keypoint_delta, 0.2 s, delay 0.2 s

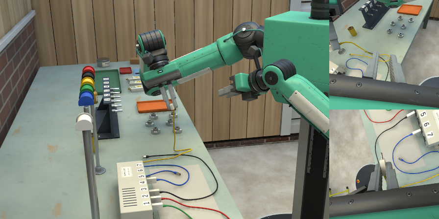R 8 463 1232, 28 85 -45, -95 31 0, 9. L 177 439 1260, -61 47 64, 80 33 51, 22. Camera 700, -1 36 93, 100 3 0

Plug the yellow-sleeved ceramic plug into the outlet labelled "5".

R494507456487509508507507519 L500500500
